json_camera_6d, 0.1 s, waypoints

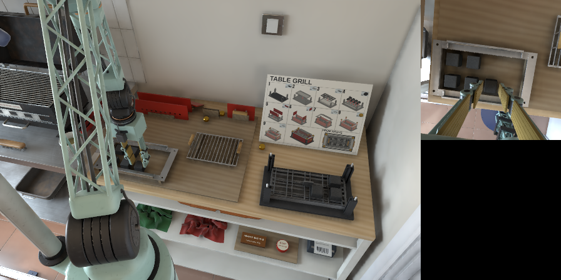R -301 83 1311, 5 69 72, 96 16 -22, 49. Base. Camera 1054, -5 -69 -72
{"arm": {"position": [-0.301, 0.083, 1.311], "rotation": [0.265, -0.707, 0.656, 0.963, 0.159, -0.218], "gripper": 0.049}, "base": [0.000, 0.000, 0.000]}

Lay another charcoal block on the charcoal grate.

{"arm": {"position": [-0.301, 0.091, 1.318], "rotation": [0.256, -0.709, 0.657, 0.965, 0.154, -0.211], "gripper": 0.049}, "base": [0.000, 0.000, 0.001]}
